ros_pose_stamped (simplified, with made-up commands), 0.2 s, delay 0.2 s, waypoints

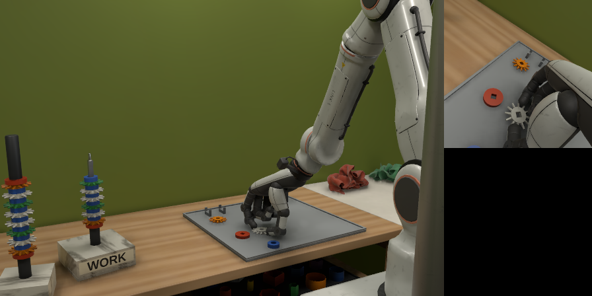R 578 16 6, -5 20 -98, 97 23 0, 24, tips 24 34 155, 24 97 157, 9 62 105, -14 57 94, -30 55 85. Base. Camera -384 588 448, 89 -42 -19, -43 -90 -1
pose: {position: {x: 0.5779, y: 0.0164, z: 0.0056}, orientation: {x: -0.618, y: -0.779, z: -0.064, w: 0.082}}
gripper: {position: 0.0237}
thumb: {thumb_x: 0.0237, thumb_y: 0.0342, thumb_z: 0.1547}
index: {index_x: 0.0238, index_y: 0.0965, index_z: 0.1565}
middle: {middle_x: 0.0090, middle_y: 0.0619, middle_z: 0.1051}
ring: {ring_x: -0.0139, ring_y: 0.0570, ring_z: 0.0936}
little: {little_x: -0.0300, little_y: 0.0552, little_z: 0.0846}
base: {forward: 0.0000, left: 0.0000, turn_left: 0.000}

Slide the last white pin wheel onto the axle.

pose: {position: {x: 0.5784, y: 0.0165, z: 0.0133}, orientation: {x: -0.615, y: -0.782, z: -0.064, w: 0.082}}
gripper: {position: 0.0062}
thumb: {thumb_x: 0.0247, thumb_y: 0.0412, thumb_z: 0.1527}
index: {index_x: 0.0248, index_y: 0.0935, index_z: 0.1545}
middle: {middle_x: 0.0090, middle_y: 0.0617, middle_z: 0.0982}
ring: {ring_x: -0.0138, ring_y: 0.0570, ring_z: 0.0880}
little: {little_x: -0.0291, little_y: 0.0562, little_z: 0.0790}
base: {forward: -0.0006, left: 0.0007, turn_left: 0.000}
